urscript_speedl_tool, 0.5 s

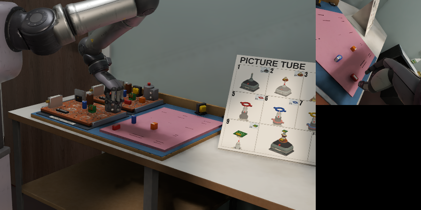R -125 456 1505, -1 100 -1, 78 0 -62, 13, tips 13 21 105, 13 58 106, 5 37 62, -8 34 56. Base. Camera 550, 1 28 96, 100 -3 0

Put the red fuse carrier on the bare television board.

speedl(in_tool([0.001, 0.011, 0.047, 0.00, 0.01, 0.00]), a=5)
rq_move(213)
set_thumb([0.000, 0.000, 0.000])
set_index([0.000, 0.000, 0.000])
set_middle([0.000, 0.000, 0.000])
set_ring([0.000, 0.000, 0.000])
set_base([0.000, 0.000, 0.000])
